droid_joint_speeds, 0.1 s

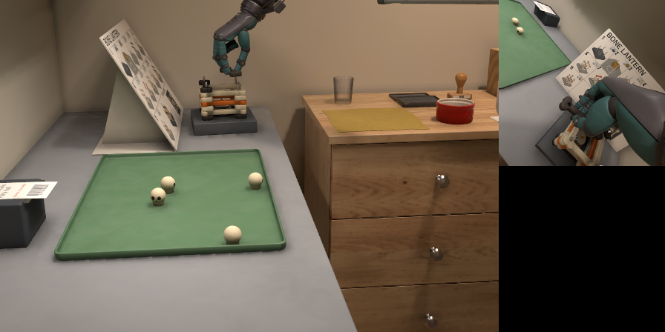R joints 23 88 221 36 -75 -72, 764 -187 165, 0 1 -100, 73 69 1, 9, tips 15 35 122, 23 60 122, 7 59 123, -8 29 64, -17 31 56. Torso joints 709. Base. Camera 110 1231 431, 38 -87 -31, -92 -39 -2

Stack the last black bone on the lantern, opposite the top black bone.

[0.19, -0.02, 0.072, -0.02, 0.08, 0.09, 1.00, 0.000, 0.000, 0.000, 0.000, 0.000, 0.000, 0.000, 0.000, 0.000, 0.000, 0.000, 0.000, 0.000, 0.000, 0.000, 0.000, 0.000, 0.000, 0.00]
